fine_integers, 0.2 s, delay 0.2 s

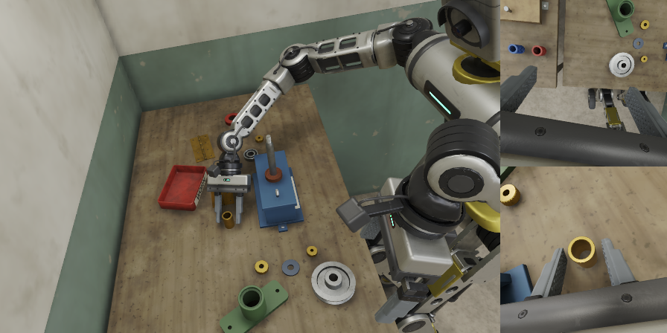R 578 -117 806, 26 66 -71, 93 -37 0, 44. L 387 310 1168, 27 -7 -96, -26 -97 0, 110. Base. Camera 543 540 1648, -5 -70 -71, -97 21 -14
57811,-11670,80612,-21201,-14423,-8750,4445,38749,30969,116784,30520,-3976,4284,11000,0,0,0

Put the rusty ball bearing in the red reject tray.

57897,-11642,82203,-21198,-14427,-8756,4444,38747,30967,116797,30517,-3976,4285,11000,2,-3,0
